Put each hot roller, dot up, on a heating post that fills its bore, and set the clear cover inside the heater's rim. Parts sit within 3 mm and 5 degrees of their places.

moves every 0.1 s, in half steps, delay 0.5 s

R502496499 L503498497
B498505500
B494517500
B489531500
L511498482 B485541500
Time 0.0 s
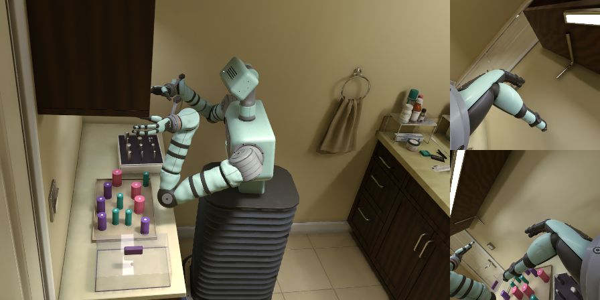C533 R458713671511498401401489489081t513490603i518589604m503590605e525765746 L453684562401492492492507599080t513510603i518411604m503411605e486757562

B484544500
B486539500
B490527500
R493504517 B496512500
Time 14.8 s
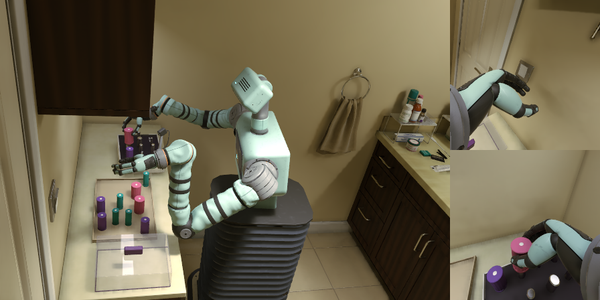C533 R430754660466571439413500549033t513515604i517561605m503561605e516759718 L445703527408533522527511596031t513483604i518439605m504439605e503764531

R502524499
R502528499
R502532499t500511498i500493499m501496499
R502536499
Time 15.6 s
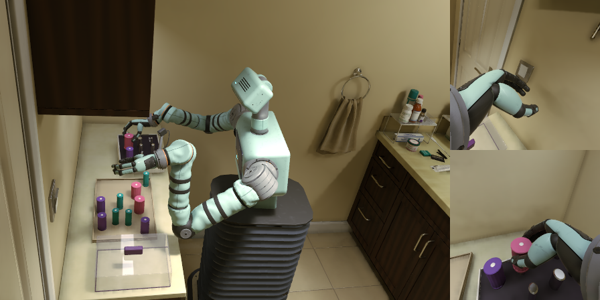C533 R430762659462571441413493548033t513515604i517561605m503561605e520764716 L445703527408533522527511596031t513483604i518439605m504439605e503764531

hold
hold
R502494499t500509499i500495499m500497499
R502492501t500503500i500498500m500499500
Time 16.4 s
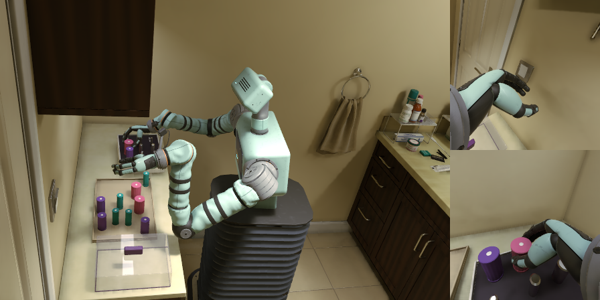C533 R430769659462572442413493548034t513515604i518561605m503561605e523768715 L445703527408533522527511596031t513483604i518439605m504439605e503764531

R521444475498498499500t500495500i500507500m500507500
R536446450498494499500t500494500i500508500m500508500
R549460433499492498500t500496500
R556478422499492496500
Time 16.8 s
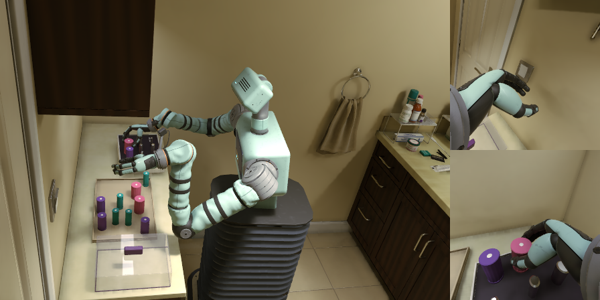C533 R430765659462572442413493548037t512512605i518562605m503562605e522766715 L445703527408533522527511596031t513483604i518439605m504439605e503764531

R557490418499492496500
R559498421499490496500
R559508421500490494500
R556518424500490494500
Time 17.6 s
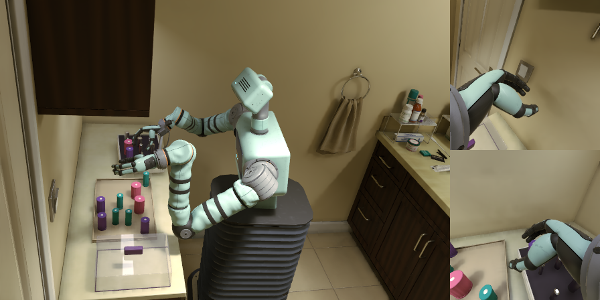C533 R450755631470572437408497540051t512507605i518571605m503571605e510766706 L445703527408533522527511596031t513483604i518439605m504439605e503764531

R504524501
hold
R500498500
hold
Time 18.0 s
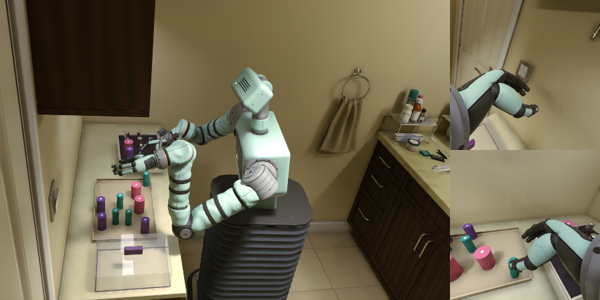C533 R457766621475572436407499536051t512507605i518571605m503571605e513774700 L445703526408533522527511596031t513483604i518439605m504439605e503764531

R501500498t501504500i500497500m500497500
R497518487501502498500t500509500i500492500m500491500
R496536478t500512500i500488500m500488500
R496536482t500512500i500488500m500488500
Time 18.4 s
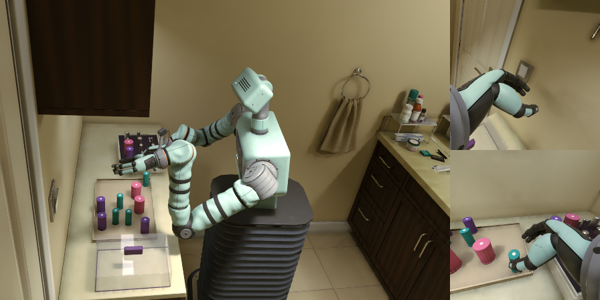C533 R457769621476572436406499535051t512507605i518571605m503571605e515775701 L445703527408533522527511596031t513483604i518439605m504439605e503764531

R500528492t500511500i500488500m500488500e506504502
R501514498t500509500i500494500m500494500
Rt500504500i500495500m500495500
Rt500502499i500498499m500499499
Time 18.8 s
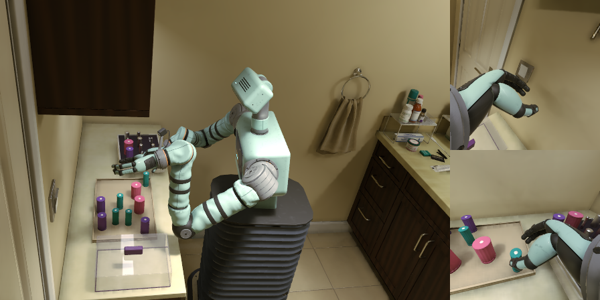C533 R456774618476573436407500536037t512514605i518564605m503564606e516777699 L445703527408533522527511596031t513483604i518439605m504439605e503764531

R502498501t500506497i500495498m500498498
Rt500508497
R502494501t500509498i500495499m500497499
R502476501
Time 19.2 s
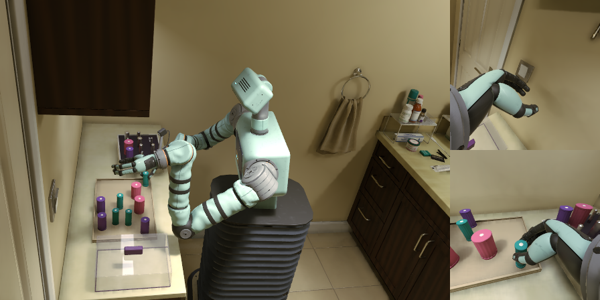C533 R455778617476573436407500536021t513522605i518555606m503555606e517777699 L445703527408533522527511596031t513483604i518439605m504439605e502764531

R501454502
R500428506
R496410515e452468495
R491408533502502499500e450454509
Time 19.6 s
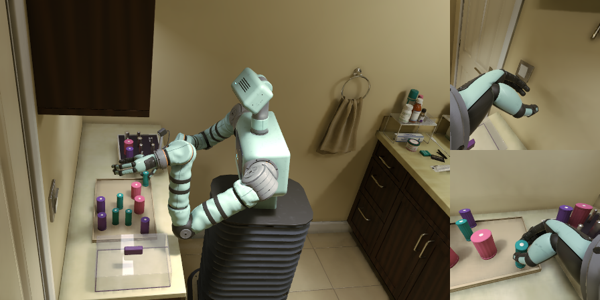C533 R455778618476573436407500536019t513522604i518554605m503555605e517777699 L445703526408533522527511596031t513483604i518439605m504439605e502764531

R486416550505504497500e460446524
R481440571505504497500e488452544
R476468587507504498500e516466556
R476488587507504498500
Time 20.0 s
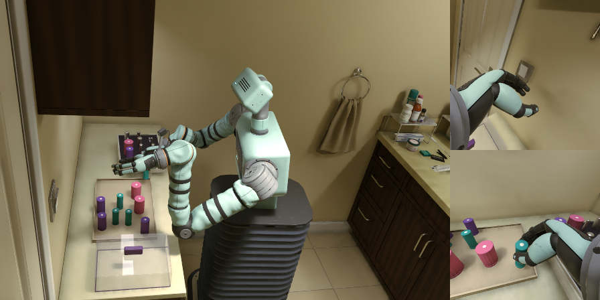C533 R455764620476573436407500536019t512523604i518554605m503555605e510773698 L445703526408533522527511596031t513483604i518439605m504439605e502764531

R479500579
R483510562502502501500
R490514539
R495508517
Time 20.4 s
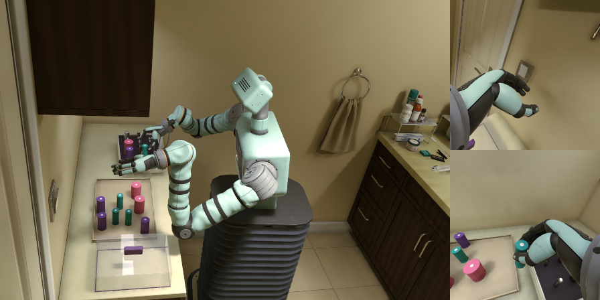C533 R451751632476575439407501538019t512523604i518554605m503555605e505765704 L445703526408533522527511596031t513483604i518439605m504439605e502764531

hold
R502498499
hold
R502498499502500501500
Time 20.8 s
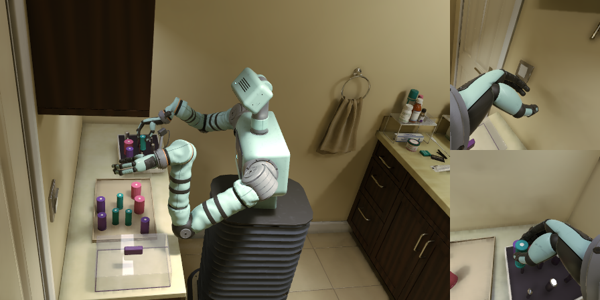C533 R446753649475577441408501539019t512523604i518554605m503555605e515763714 L445703527408533522527511596031t513483604i518439605m504439605e502764531

R505504495502500507500
R508510494503500511500
R505514495502500509500
R502516499e515522490
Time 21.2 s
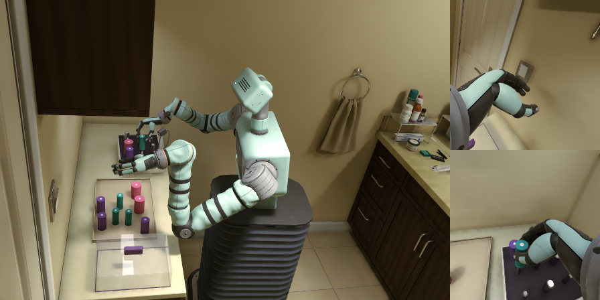C533 R446754649475577441408501540019t512523604i518554605m503555605e516763715 L445703527408533522527511596031t513483604i518439605m504439605e502764531

R502522499e517522490
R502528499e519520493
R502534501e522520494
R502538501e525520492
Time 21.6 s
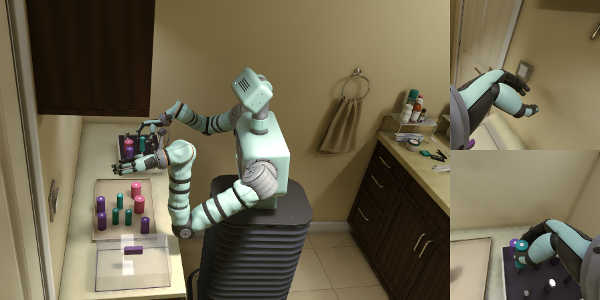C533 R447756649471577443408495539019t512523604i518554605m503555605e519767713 L445703527408533522527511596031t513483604i518439605m504439605e502764531

R502530499e521518493
R504520499
R502510499
hold
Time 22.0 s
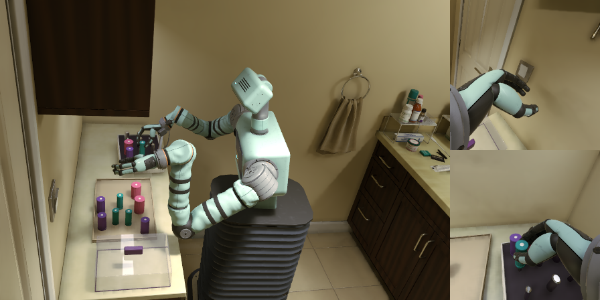C533 R447763649471576443408494540019t512523604i518554605m503555605e524771712 L445703527408533522527511596031t513483604i518439605m504439605e502764531

R502498499
Rt502508498i499494498
Rt501506499i499496499
R502496501t500502500i500499500m500499500
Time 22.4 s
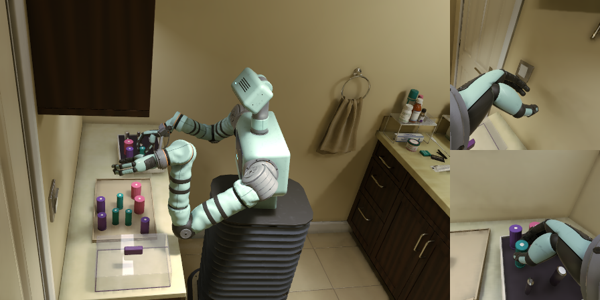C533 R447769649471576443408494540019t512523604i518554605m503555605e527774711 L445703527408533522527511596031t513483604i518439605m504439605e502764531

R502494501t499499500i500501500m500501500
R502492499t499499500i500501500m500502500
R502486499t500498500i500502500m500502500
R502466499t500498500i500503500m500503500
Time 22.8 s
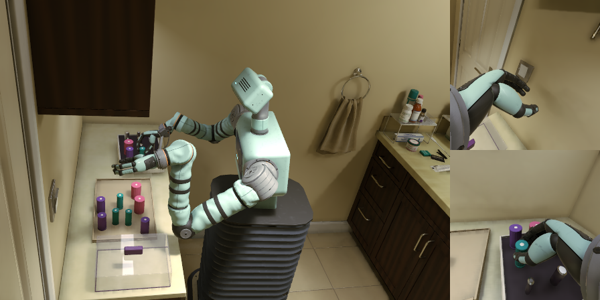C533 R447769649471576443408494540019t513523604i518553605m503555605e527774711 L445703527408533522527511596031t513483604i518439605m504439605e503764531

R500448492t500495500i500507500m500506500
R495450459498496499500t500490500i500512500m500511500
R490462423496494499500t500488500i500513500m500513500
R489476404496492499500t500491500
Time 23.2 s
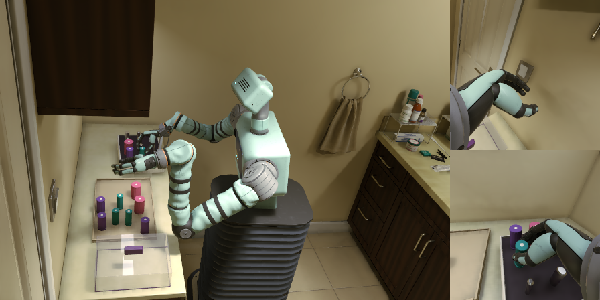C533 R447767649471576443408495539023t512520605i518555606m503556605e526773711 L445703527408533522527511596031t513483604i518439605m504439605e502764531

R489486395496490501500
R487492395494488500500
R487494395492488500500
R489496395492486500500
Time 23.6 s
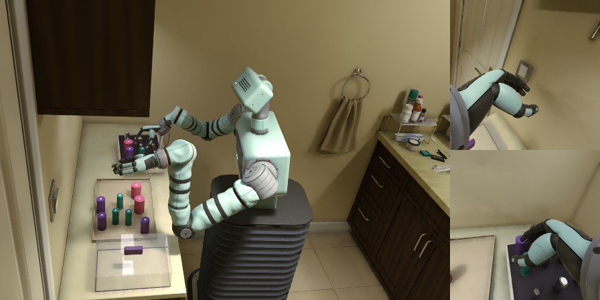C533 R446759643472576441408495538037t512514605i518564606m503564605e519770710 L445703527408533522527511596031t513483604i518439605m504439605e503764531

R488500397492486500500
R487506397492488500500
R488516399494490500500
R489528410494490500500
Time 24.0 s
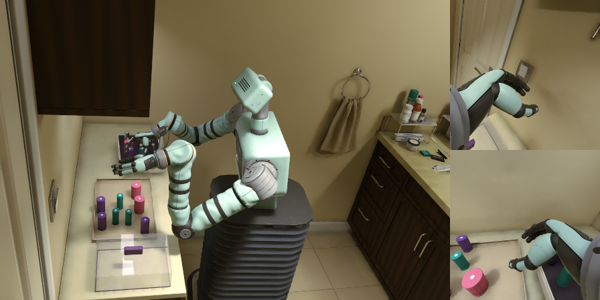C533 R442757619477574436405497531051t512508605i518571606m503571605e505770695 L445703526408533522527511596031t513483604i518439605m504439605e502764531

R491540425494492500500
R496546453
R499544479498498499500e509510496
R502526494
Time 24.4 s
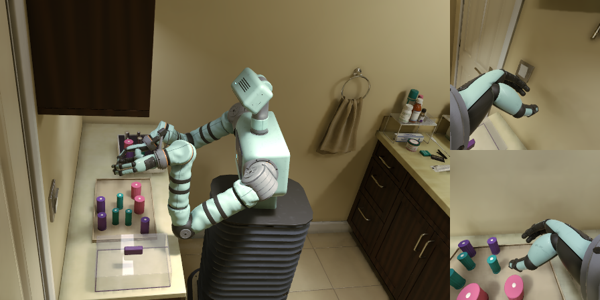C533 R439758596484570431402499522051t512507605i518571606m503571605e497770678 L445703526408533522527511596031t513483604i518439605m504439605e502764531

hold
R501498502
hold
hold
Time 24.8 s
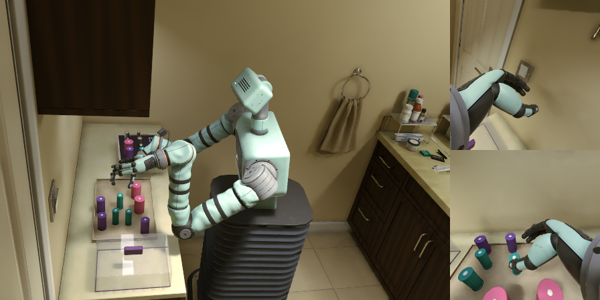C533 R437768581488569428401500517051t512507605i518571606m503571605e497772668 L445703526408533522527511596031t513483604i518439605m504439605e502764531

hold
hold
R501498502
hold
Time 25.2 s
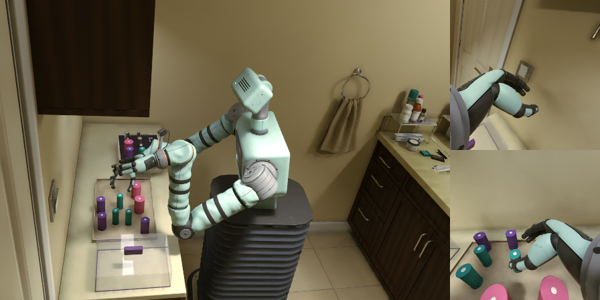C533 R437770581488568428401500517051t512507605i518571606m503571605e497773668 L445703526408533522527511596031t513483604i518439605m504439605e502764531

hold
R502496501
hold
R502506494499500502500t500506500i500495500m500494500
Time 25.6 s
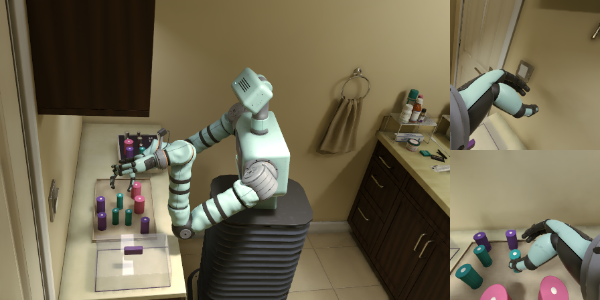C533 R437770581488568428401500517051t512507605i518571606m503571605e497773669 L445703526408533522527511596031t513483604i518439605m504439605e502764531

R498526483t500511500i500489500m500489500
R499536481t500512500i500488500m500488500
R501532488t500511500i500488500m500488500
R501520496t500511500i500494500m500494500
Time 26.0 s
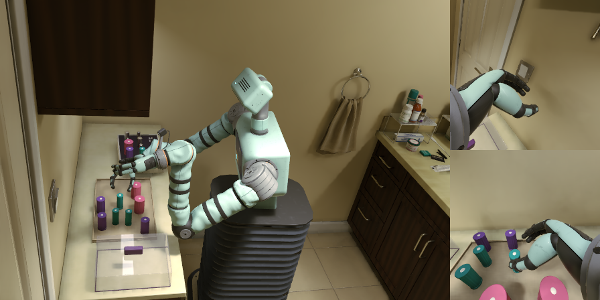C533 R437770581488568428401500517051t512507605i518571606m503571605e497773669 L445703526408533522527511596031t513483604i518439605m504439605e502764531

R502508501t500504500i500493500m500494500
Rt500500499i500498499m500499499
Rt501503498i499495498m500498499
Rt501508498i499495498
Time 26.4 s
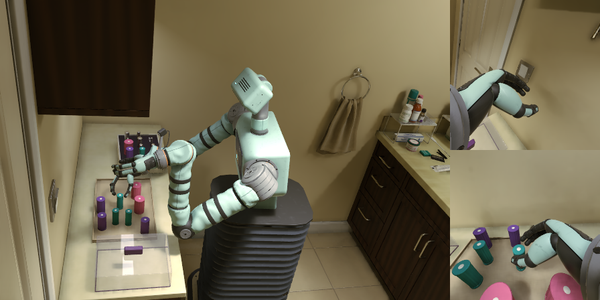C533 R436777578488568428401500517028t512519605i518559606m503559606e499775667 L445703526408533522527511596031t513483604i518439605m504439605e502764531

Rm500498499
R502486501
R503466503
R504444509e481482501
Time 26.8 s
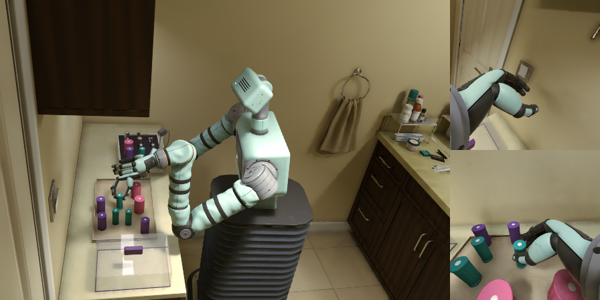C533 R436778578488568428401500517022t512521605i518555606m503555605e500775667 L445703526408533522527511596031t513483604i518439605m504439605e502764531

R507424519e476476504
R512416532e478476511
R517418550e483480524
R521430568502500501500e490484539
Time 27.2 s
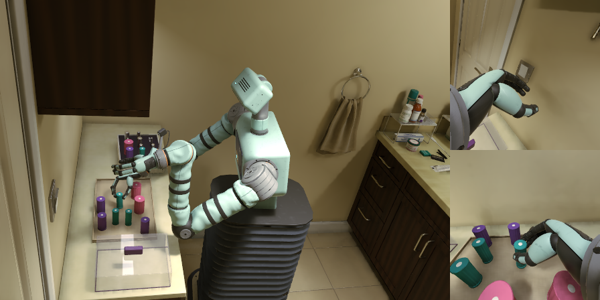C533 R436776578488568428401500517020t513522604i518555605m503555605e499775666 L445703526408533522527511596031t513483604i518439605m504439605e502764531

R526450582e500490554
R529466591502500499500
R528480595504498499500
R530492595504498499500
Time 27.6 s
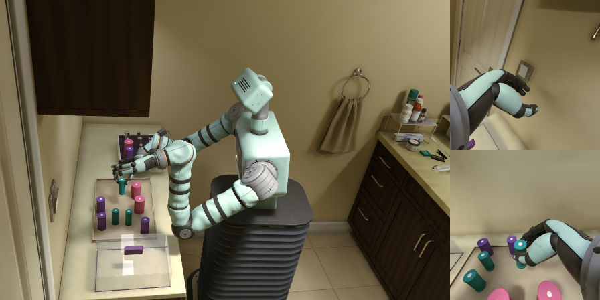C533 R438758585487568428401500517020t513522604i517555605m503555605e495770669 L445703526408533522527511596031t513483604i518439605m504439605e502764531

R530496595504500499500
R530498595504500499500
R530498595
R530498597503498497500e560494576
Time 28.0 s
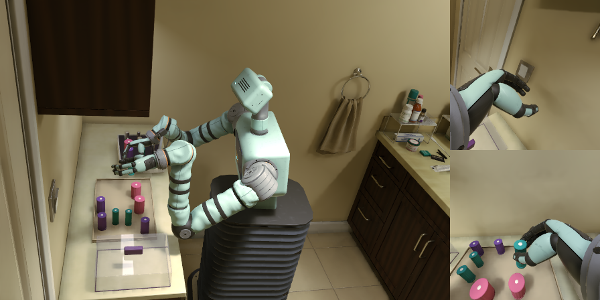C533 R444751604487569429401499517020t513522604i517555605m503555605e497769684 L445703526408533522527511596031t513483604i518439605m504439605e502764531

R532500596505498497500e568494570
R529502591e572496563
R527504582e571498550
R523508568e563502536
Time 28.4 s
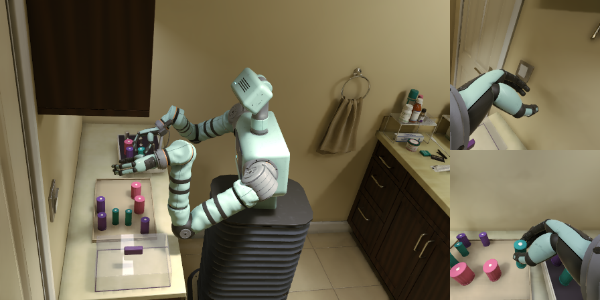C533 R450750623488571431401499517020t513522604i517555605m503555605e504769697 L445703527408533522527511596031t513483604i518439605m504439605e502764531

R515512550
R511512530t500506498
R505504512
R502498501502500501500
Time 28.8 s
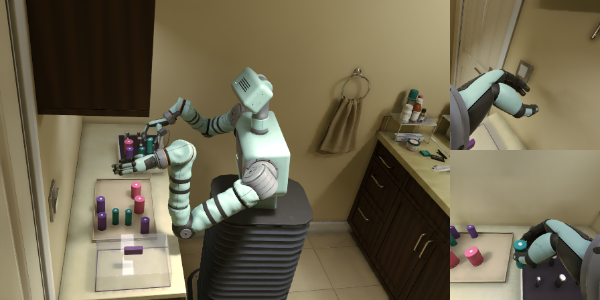C533 R457751645489572432401500516020t513522604i517555605m503555605e523767715 L445703527408533522527511596031t513483604i518439605m504439605e503764531

R502496499
hold
R502502499497500503500
R505508497494500509500
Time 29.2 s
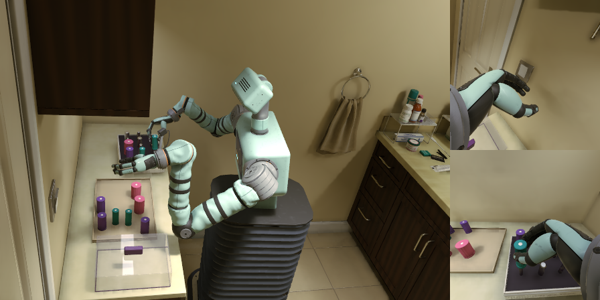C533 R459754653489572432401500516020t512522604i517555605m503555605e531769718 L445703527408533522527511596031t513483604i518439605m504439605e502764531

R507514498495500511500
R505516497
R503520497
R502526499e517522482
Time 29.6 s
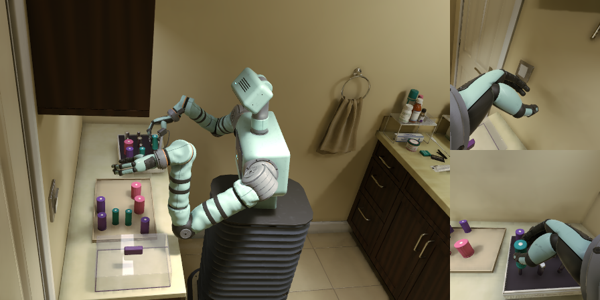C533 R459754653488572432401499516020t512522604i517555605m503555605e532770718 L445703527408533522527511596031t513483604i518439605m504439605e502764531

R502532501e521526477
R502536499
R502534499
R502526499
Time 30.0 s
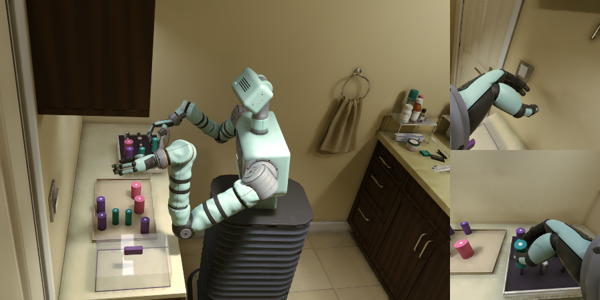C533 R460758652485570430401494516020t512522604i517555605m503555605e537775714 L445703527408533522527511596031t513483604i518439605m504439605e502764531

R502516501
R502504501
hold
hold
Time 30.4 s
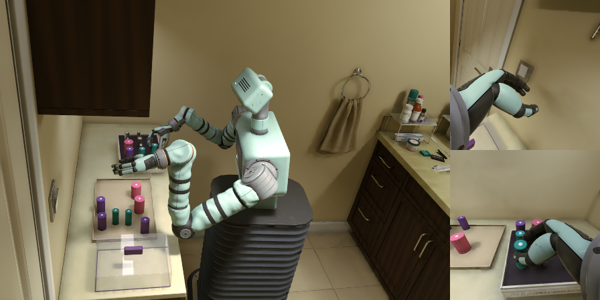C533 R460766652485570430401494516020t512522604i517555605m503555605e543781709 L445703527408533522527511596031t513483604i518439605m504439605e502764531

hold
R502496499t500505499i500497499
R502494499t500502500i500499500m500499500
R502492499t500499500i500501500m500501500
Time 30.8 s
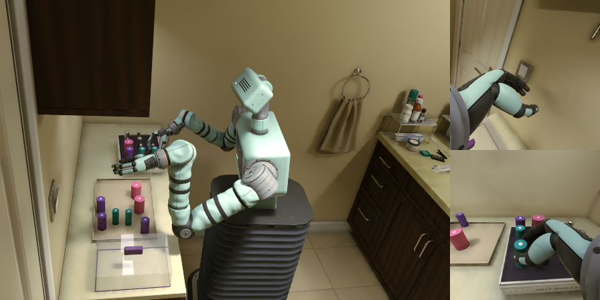C533 R460769653485570430401494516020t512522604i517555605m503555605e544782708 L445703527408533522527511596031t513483604i518439605m504439605e502764531

R502486499t500499500i500501500m500502500
R502468501t500498500i500502500m500502500
R498450493t500498500i500503500m500503500
R485450463t500494500i500507500m500506500e432482498
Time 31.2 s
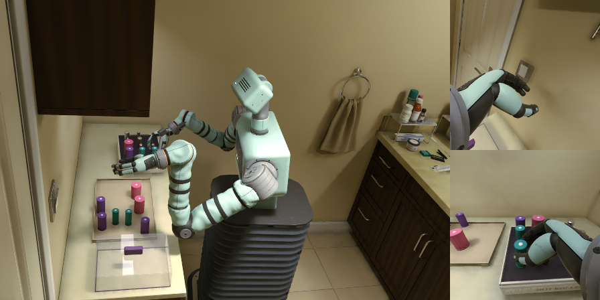C533 R460768653485570430401494516020t512522604i518555605m503555605e544781708 L445703527408533522527511596031t513483604i518439605m504439605e502764531

R471460432498500499500t501489500i500512500m500512500e410490473
R461474415t501485500i500515500m500516500e407496454
R457484407498500499500i500512500e413500439
R457490406499500498500t500493500e422502429
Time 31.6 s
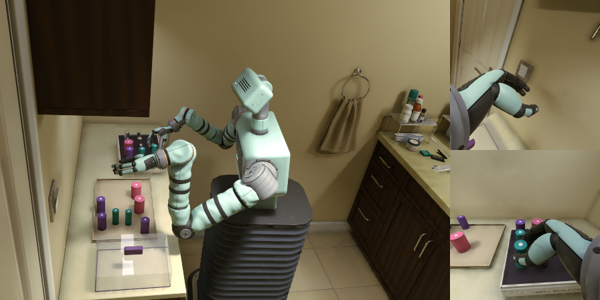C533 R459762652485570430401494516025t512520604i518557605m503557605e540778711 L445703527408533522527511596031t513483604i518439605m504439605e502764531

R459494406499502498500
R459496406498502499500
R459496406496502499500
R457498406
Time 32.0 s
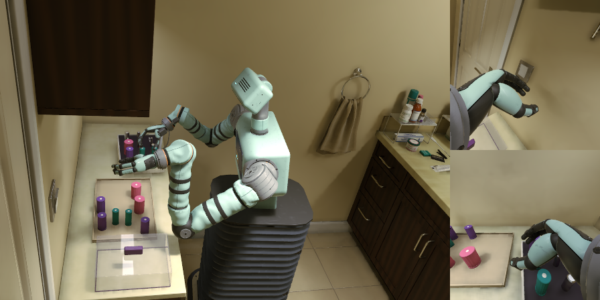C533 R451757635485569430401495516053t513507604i518572605m503572605e520777702 L445703527408533522527511596031t513483604i518439605m504439605e502764531

R457498406
R459498406498502499500
R459500406496502499500
R459508408
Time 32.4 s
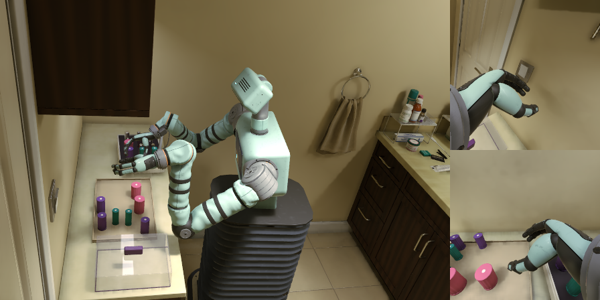C533 R441756614486569429401498517058t512504604i518574605m503575605e506776686 L445703527408533522527511596031t513483604i518439605m504439605e502764531

R460516410498502499500
R464528420498502499500e474468458
R471540432e472466482
R482546460e482478497
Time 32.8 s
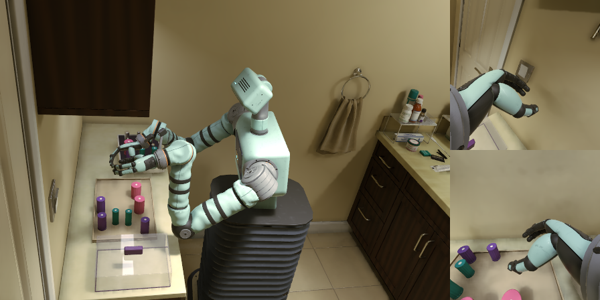C533 R432756596486568428402499518058t512504604i518575605m503575605e498773673 L445703526408533522527511596031t513483604i518439605m504439605e502764531

R492542483e498496501
R499526498e504502501
R502508501498500499500
hold
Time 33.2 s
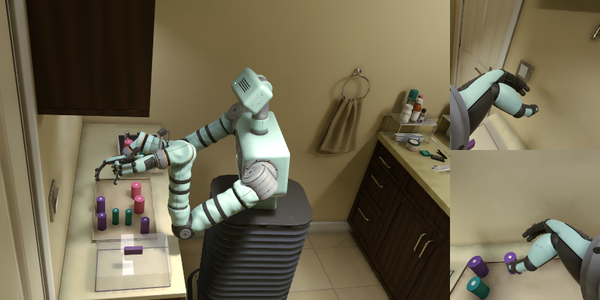C533 R422763575487568427402500518058t512504604i518575605m503575605e490765658 L445703526408533522527511596031t513483604i518439605m504439605e502764531

hold
R501520490t500504500i500497500m501497500
R499540481t500510500i500492500m501492500e499498489
R498538485t500513500i500488500m500488500e492492500
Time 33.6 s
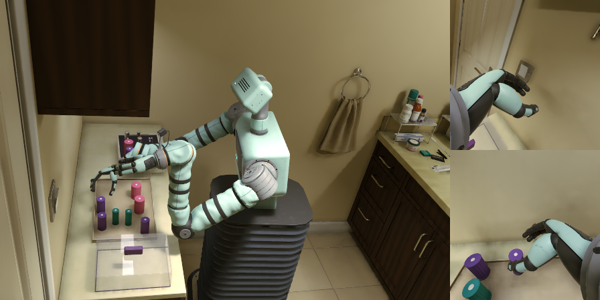C533 R421769573486567427402500519058t512504604i518575605m503575605e490765659 L445703526408533522527511596031t513483604i518439605m504439605e502764531

R499526496t500512500i500488500m500488500e495494503
R502512501t500511500i500488500m500488500
Rt500501500i500499500m500500501
Rt501505499i500497499m500499500
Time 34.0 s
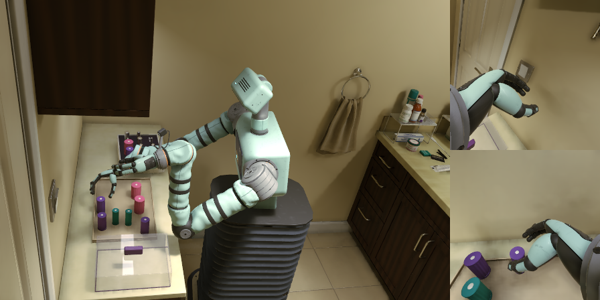C533 R420774570487567427402500518052t512507604i518572605m504572605e490765657 L445703526408533522527511596031t513483604i518439605m504439605e503764531

Rt501509498i500495498m500499499
Rt501511498i500492499m500496499
R501494502i500493499
R501476502m500496499
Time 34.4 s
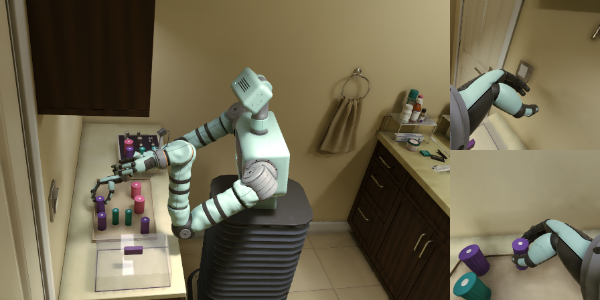C533 R420778569486567427402500519028t512518604i518559606m504559605e490764658 L445703526408533522527511596031t513483604i518439605m504439605e502764531

R503454503i499492498
R503430505
R504412509t501510498
R510408525502502501500e478468513
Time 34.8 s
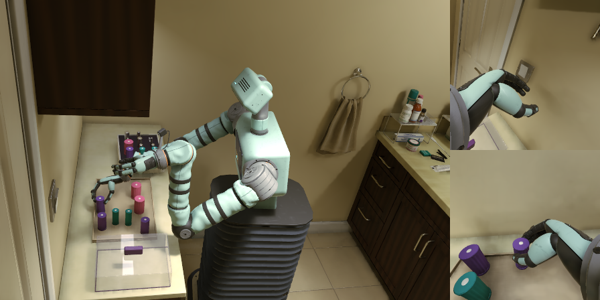C533 R420778570486567427402500519026t513520604i518559605m503560605e490764658 L445703526408533522527511596031t513483604i518439605m504439605e502764531

R515414545502506501500e482474526
R519432569500506500500
R522454587502506501500
R524474594502506499500
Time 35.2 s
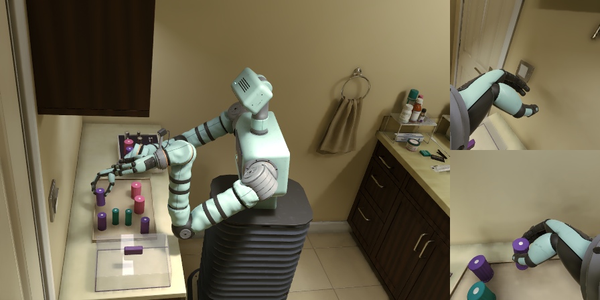C533 R420764571486567427402500519026t513520604i517558605m503559605e487760658 L445703526408533522527511596031t513483604i518439605m504439605e502764531

R525490598502508499500
R525496600502508499500
R527498599502508499500e527510578
R527500599502510499500
